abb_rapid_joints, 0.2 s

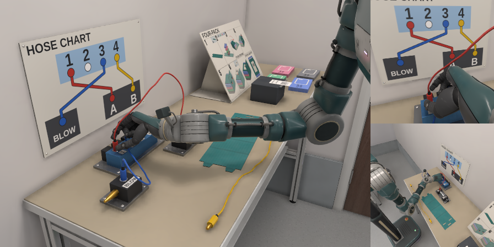R joints 7 9 -25 91 -50 -36 110, 628 -72 73, 73 34 -59, 64 -66 41, 12, tips 15 27 124, 15 66 125, 7 43 71, -10 41 63, -22 39 57. Torso joints 818. Base. Camera 231 612 488, 26 -87 -43, -96 -29 0
MoveAbsJ [7.5,9.2,-25.2,90.8,-50.2,-36.2,109.9], vmax, fine, tool0;
g_MoveTo 12.5;
Set_thumb [14.8,27.3,124.1];
Set_index [15.1,66.2,125.1];
Set_middle [6.5,43.5,70.9];
Set_ring [-9.9,41.1,62.8];
Set_little [-21.6,39.3,57.1];
Set_torso [817.8];
Set_base [0.0,0.0,0.0];

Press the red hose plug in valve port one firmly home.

MoveAbsJ [7.5,9.1,-25.2,90.8,-50.2,-36.2,109.9], vmax, fine, tool0;
g_MoveTo 11.5;
Set_thumb [15.1,28.0,124.4];
Set_index [15.0,65.5,125.3];
Set_middle [6.5,43.5,73.1];
Set_ring [-9.9,41.1,64.4];
Set_little [-21.3,39.5,58.7];
